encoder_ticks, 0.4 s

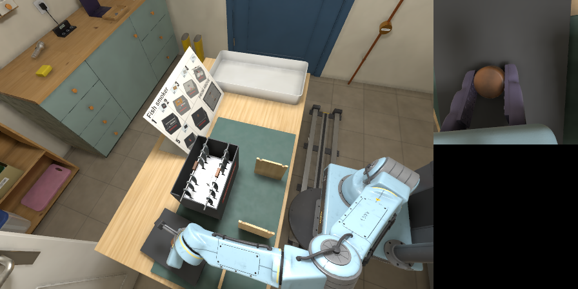R joints -64 70 -68 64 45 58 168, 679 401 49, 51 3 -86, 5 -100 0, 31. Torso joints 460. Camera 465 389 785, 25 -45 -86, -94 -34 -9
1325,2839,1274,2777,2554,2713,3959,31,460

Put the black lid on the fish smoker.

1326,2825,1266,2767,2534,2736,3959,0,460
